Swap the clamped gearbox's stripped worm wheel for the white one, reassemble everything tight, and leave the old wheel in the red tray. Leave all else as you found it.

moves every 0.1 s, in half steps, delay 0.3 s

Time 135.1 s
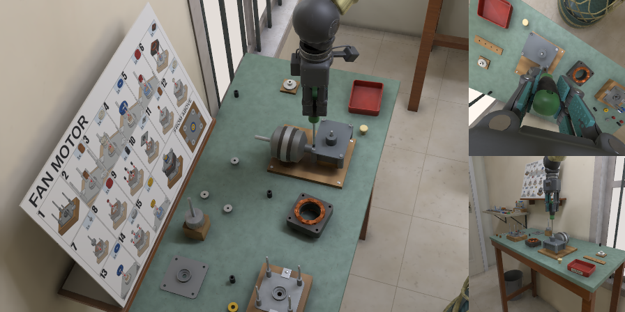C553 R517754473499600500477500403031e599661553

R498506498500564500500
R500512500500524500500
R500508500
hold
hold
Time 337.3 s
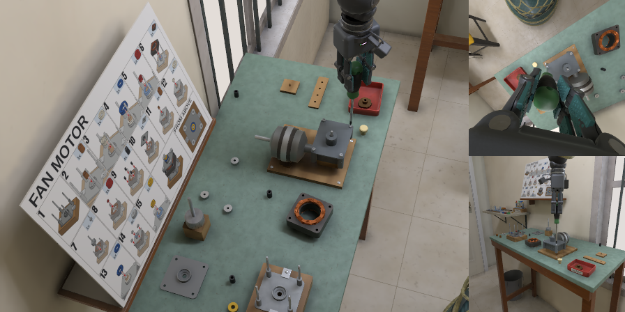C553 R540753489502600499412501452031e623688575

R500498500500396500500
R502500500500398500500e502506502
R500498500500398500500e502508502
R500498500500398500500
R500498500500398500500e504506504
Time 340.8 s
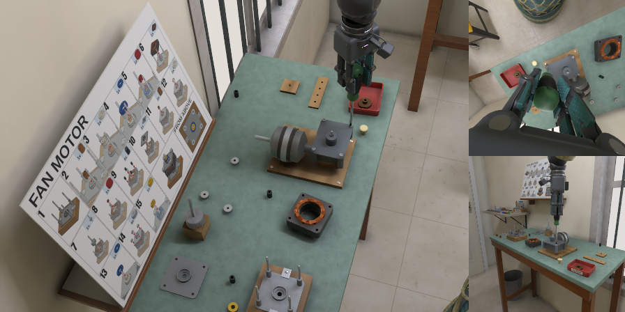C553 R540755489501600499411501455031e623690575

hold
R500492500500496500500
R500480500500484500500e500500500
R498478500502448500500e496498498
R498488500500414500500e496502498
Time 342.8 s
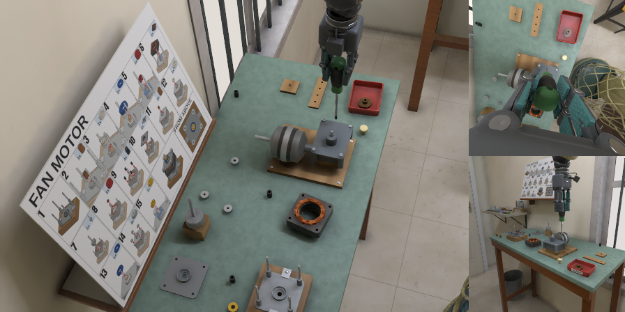C553 R531751493498600502596502471031e620693574

R486498503498400502500e498504498
R488500503500400500500e496508498
R488498503500402500500e496504498
R492500500500402500500e496506498
R494500500500400500500e498508500
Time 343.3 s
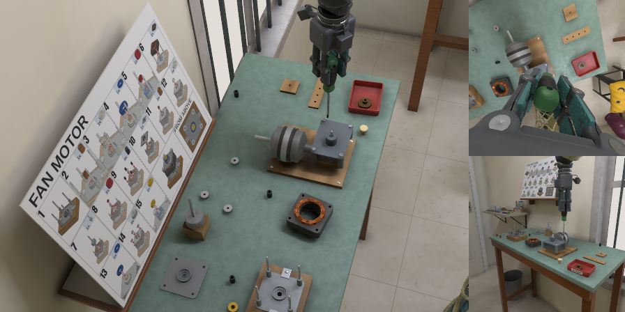C553 R526752495497600500580503559031e618696573

R496500500500400500500
R498504500500400500500e496508498
R500508498500404500500
R500512498500440500500
R502512498500478500500
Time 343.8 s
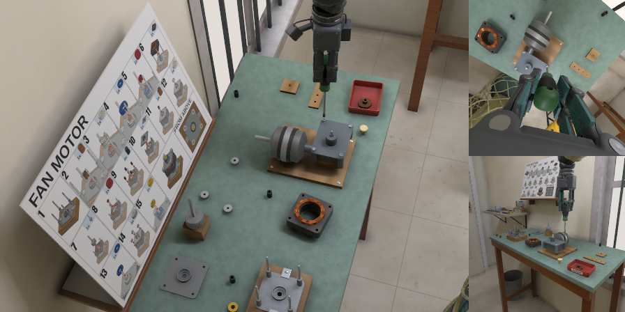C553 R524752495498600498500502600031e617697573

R502508498
hold
hold
R498506502500528500500e500508500
R500506500500558500500
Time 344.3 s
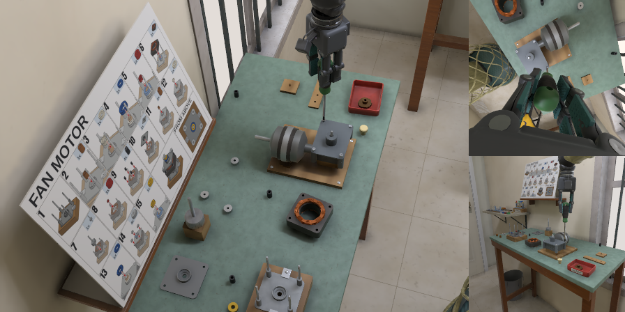C553 R524754495498600497455501589031e617698573

R500506500500582500500e498502498
R500506500502594500500
R500504500500600500500e498498498
R500504500500602500500
R500504500502602500500e500498500
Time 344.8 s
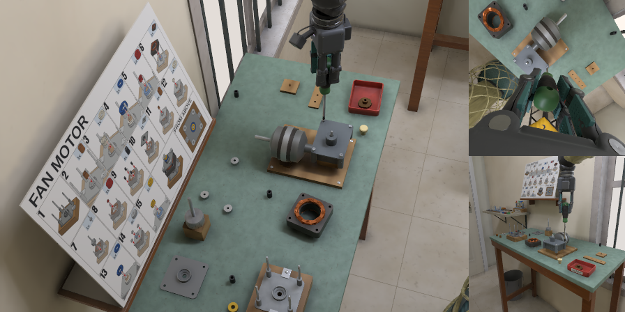C553 R524754495497600498491502600031e618699573

R500504500502602500500
R500504500502602500500e496500498
R500504500500600500500
R500504500500602500500e498492498
R500504500502602500500e494496496
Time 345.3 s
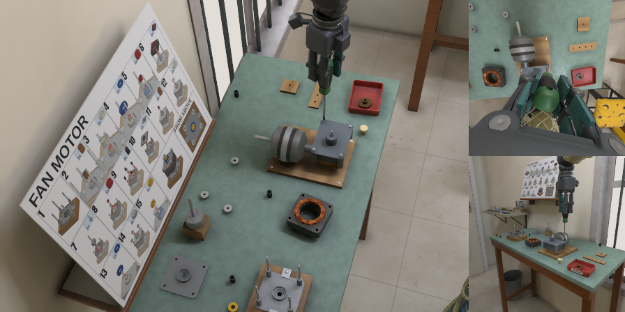C553 R524754495497600500575503566031e617697573

R500504500502602500500
R500504500502602500500e496498498
R502504500502602500500
R500504500502600500500e498494498
R500504500502602500500e498494498
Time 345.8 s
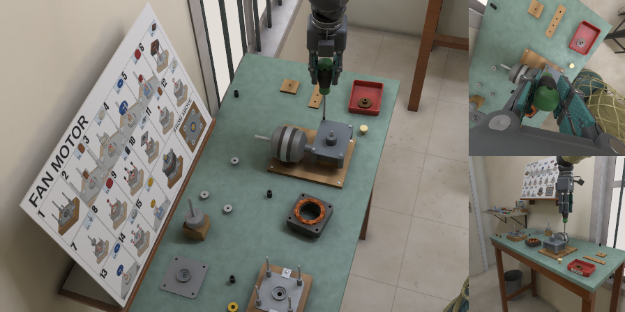C553 R524754495498600501598502478031e616695572

R500504498502604500500e496500498
R500504500502604500500
R500504500502606500500e498492498
R500504500502606500500e498498498
R500504498502608500500
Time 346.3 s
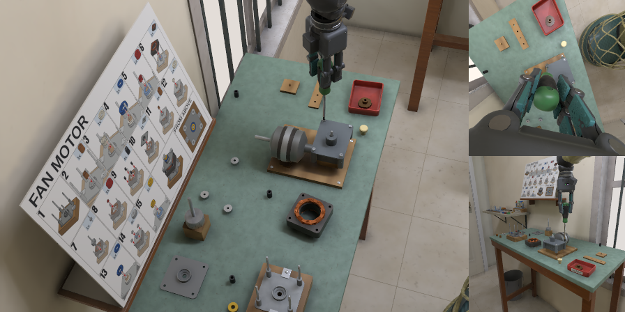C553 R524754495500600501539501408031e616694572

R500504500502608500500e500496500
R500504500502606500500
R498504500502606500500e502494500
R500504500502606500500e502496500
R500504500502604500500
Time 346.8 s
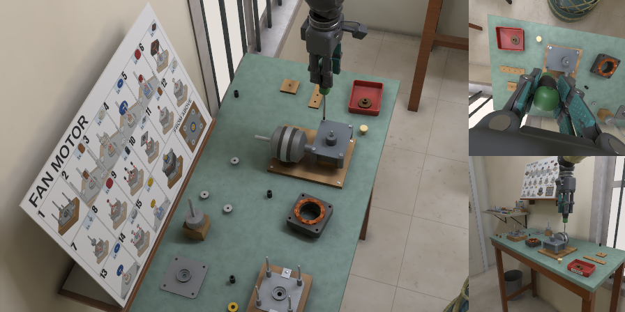C553 R524754495502600499445500417031e616693572

R500504500502602500500e502494500
R498504500502602500500
R498504500502598500500e502494500
R500498500502568500500
R500490500
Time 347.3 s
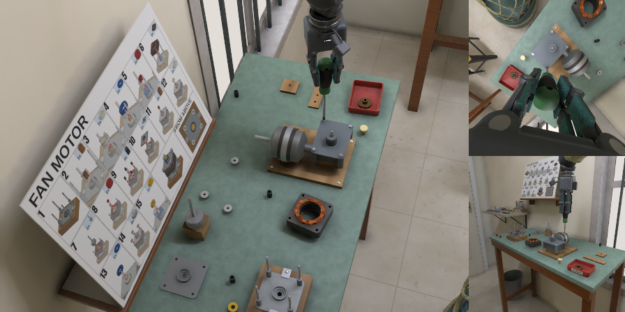C553 R524754495501600497400501499031e617691572

R500488500500472500500e500498500
R500490498500426500500e494508498
R502496498500406500500e494510498
R502498500500400500500
R502500500500398500500e496506498
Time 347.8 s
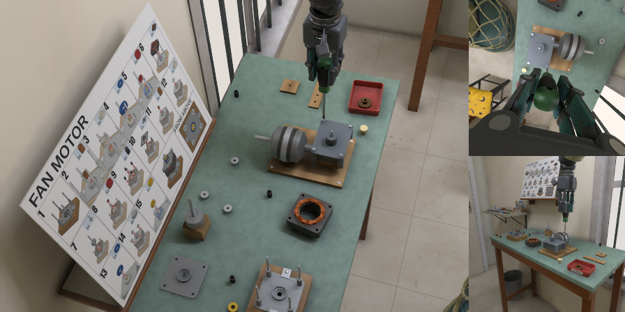C553 R524753495500600497407501537031e617689572

R500498498500400500500
R500500498500400500500e494510498
R500498498500398500500
R502500500500396500500e498510500
R500498500500396500500
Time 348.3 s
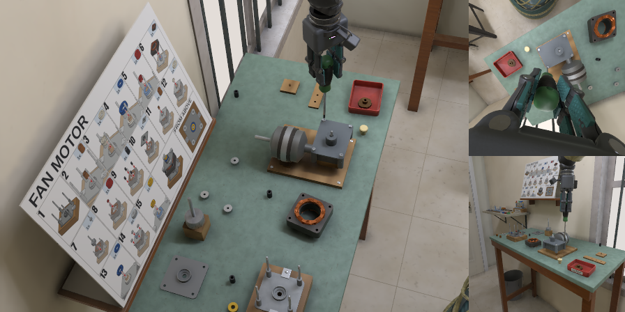C553 R524753495502600499415501447031e616691572

R500500500500398500500e498510500
R500498498500400500500
R502500498500400500500e502506502
R500498500500398500500
R500500500500398500500e502510502
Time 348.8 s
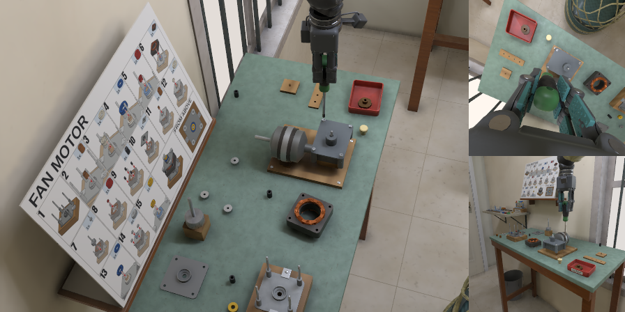C553 R524752495501600501495501400031e615693572

R500498500500398500500
R500500500500400500500e504510504
R498498500498400500500
R500500500498398500500e504508502
R500500500500400500500
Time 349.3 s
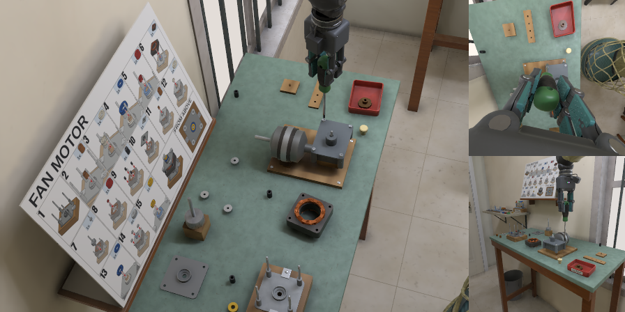C553 R524753495499600502579502439031e616694572

R500500498500400500500e502510502
R500498498500398500500
R500500498500398500500e502510502
R500500500500398500500
R500502500498400500500e500510500
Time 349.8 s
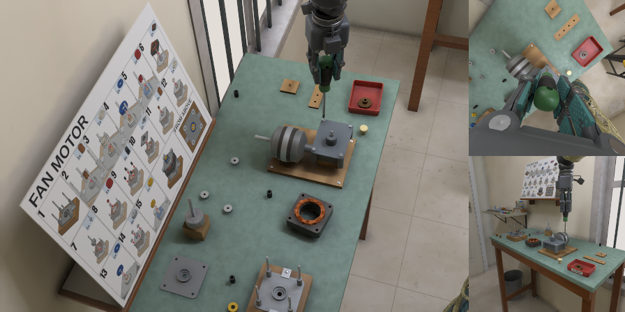C553 R524752495497600501596502528031e617696573

R500504498498426500500
R500512498500468500500
R500512498
hold
hold
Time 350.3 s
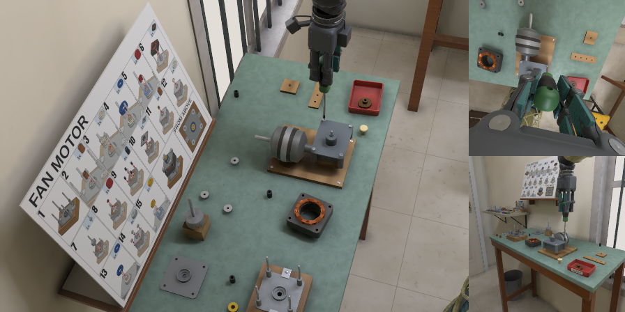C553 R524753495497600498540503592031e618698573

R500504500500542500500e498502498
R500504500500586500500e498500498
R500504500502602500500
R500504500502602500500e494496496
R500504500502604500500
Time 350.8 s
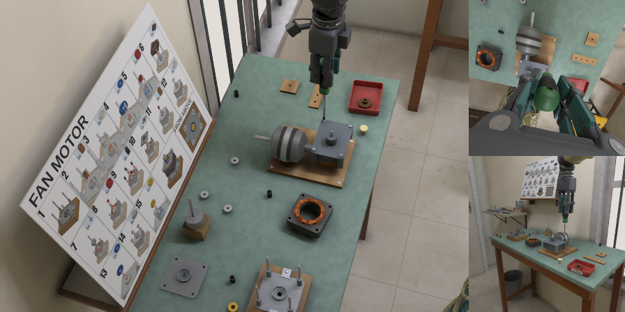C553 R524754495497600499548503588031e618698573

R500504500502604500500e494498496
R500504500502604500500
R500504500502602500500e494498496
R500504500502602500500
R500504500502602500500e498494498
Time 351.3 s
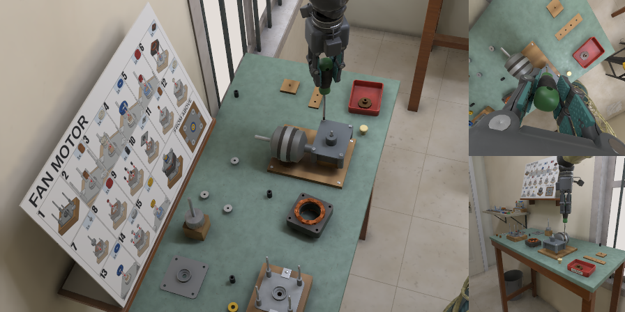C553 R524754495498600501599502512031e617697573

R500504500502604500500e496502498
R500504498502604500500
R500504500502602500500e498492498
R500504498502602500500e498498498
R500504498502602500500
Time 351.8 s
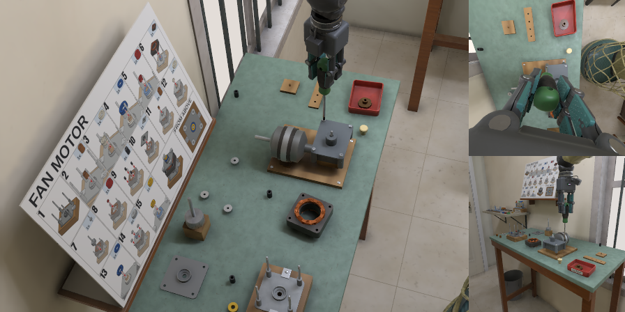C553 R524754495500600501568501427031e616696572

R500504500502602500500e500496500
R500504500502602500500
R500504500502602500500e500500500
R500504500502604500500
R500504500502602500500e502494500
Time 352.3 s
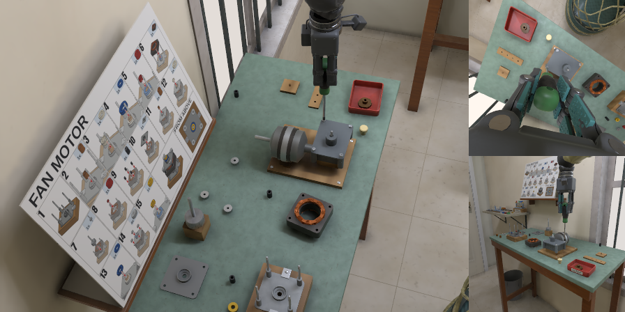C553 R524754495501600500480500402031e615694572

R500504500502602500500e502494500
R500504500502604498500e500500500
R498504500502602498500
R500504500502602500500e502492500
R500504500502602500500
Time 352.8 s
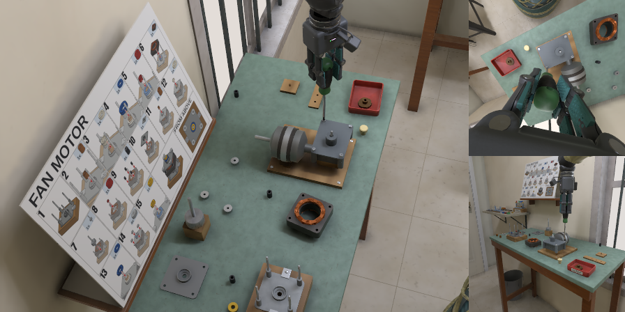C553 R524754495501600498408500460031e616693572

R500498500502572500500e504496502
R500490500
R500488500500476500500
R500490498500430500500e496500498
R502496498500406500500e494510498
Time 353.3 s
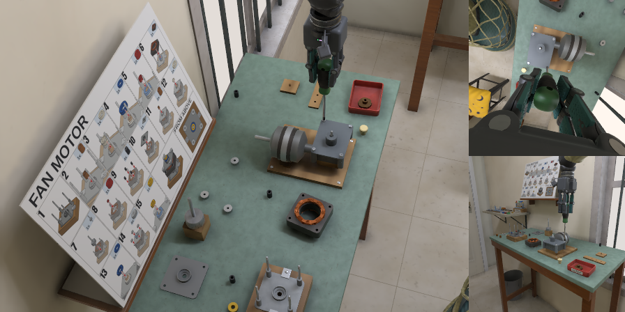C553 R524754495500600497410501544031e617691572

R500498498500400500500
R500498500500400500500e496504498
R502498498500398500500e496506498
R502498498500400500500e496506498
R500498498500400500500e496510500
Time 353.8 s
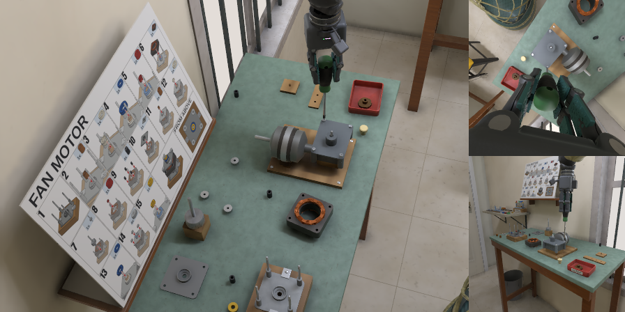C553 R524753495501600498401501485031e616692572

R500500498500398500500
R500500500500398500500e498506500
R500500500500400500500
R500500500500400500500e502506502
R500498498500398500500
